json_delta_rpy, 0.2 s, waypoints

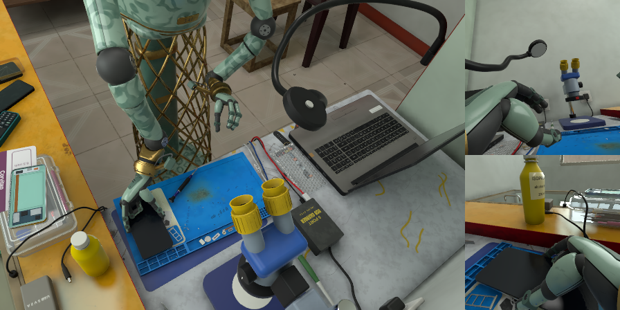R 437 -290 779, 70 -2 -71, -7 -100 -4, 50, tips 13 -5 105, 12 80 106, 5 37 54. L 324 3 855, 72 -57 -40, -63 -29 -72, 39, tips 12 -13 105, 18 -65 105, 3 -65 105. Camera 798 -366 1534, -45 40 -80, 54 83 11

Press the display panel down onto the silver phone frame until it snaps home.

{"right": {"position": {"x": 0.4, "y": 0.0, "z": -0.6}, "rotation": {"roll": -0.3, "pitch": -0.3, "yaw": -0.5}, "grip": 0.44, "thumb": {"thumb_x": -0.2, "thumb_y": 12.0, "thumb_z": 2.0}, "index": {"index_x": 0.7, "index_y": -10.8, "index_z": 1.1}, "middle": {"middle_x": 0.0, "middle_y": 0.8, "middle_z": -0.5}}, "left": {"position": {"x": 0.1, "y": -0.1, "z": 0.0}, "thumb": {"thumb_x": 0.2, "thumb_y": -0.4, "thumb_z": 0.0}, "index": {"index_x": 0.0, "index_y": -0.1, "index_z": 0.0}, "middle": {"middle_x": 0.0, "middle_y": -0.1, "middle_z": 0.0}}}
